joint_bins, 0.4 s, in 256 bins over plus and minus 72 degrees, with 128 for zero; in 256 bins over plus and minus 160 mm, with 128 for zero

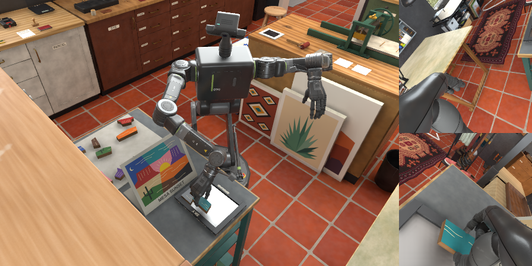R joints 95 20 -110 72 59 -82 112, 627 -176 793, 0 0 -100, 62 -78 0, 24, tips 15 20 124, 15 72 125, 7 45 63, -10 43 56, -22 42 51. L joints 111 97 -69 135 91 -87 39, 331 364 1041, -1 0 -100, -100 0 1, 96, tips 15 12 123, 21 -106 124, 4 -106 125, -13 -107 122, -28 -104 102. Torso joints 224. Base. Camera 1379 -284 1913, -73 9 -68, 11 99 1

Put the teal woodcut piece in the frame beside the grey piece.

126 127 128 127 127 129 129 22 127 129 127 128 128 128 128 128 128 128 128 128 128 128 128 128 128 128 128 128 128 128 255 128 128 128 128 128 128 128 128 128 128 128 128 128 128 128 128 128 128 128
